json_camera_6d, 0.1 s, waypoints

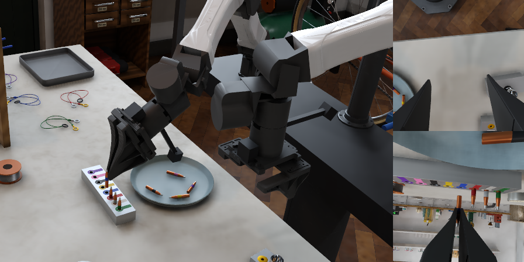R -159 81 1040, -74 64 -21, 60 47 -65, 5. L 144 89 987, -6 83 56, 58 49 -66, 75. Camera 686, 11 -85 -52
{"right": {"position": [-0.159, 0.081, 1.040], "rotation": [0.316, 0.610, 0.727, 0.595, 0.469, -0.653], "gripper": 0.005}, "left": {"position": [0.144, 0.089, 0.987], "rotation": [0.815, -0.281, 0.507, 0.576, 0.489, -0.655], "gripper": 0.075}}

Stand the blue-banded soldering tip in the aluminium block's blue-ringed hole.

{"right": {"position": [-0.159, 0.085, 1.043], "rotation": [0.315, 0.612, 0.725, 0.595, 0.468, -0.653], "gripper": 0.000}, "left": {"position": [0.144, 0.089, 0.987], "rotation": [0.815, -0.281, 0.507, 0.576, 0.489, -0.655], "gripper": 0.075}}
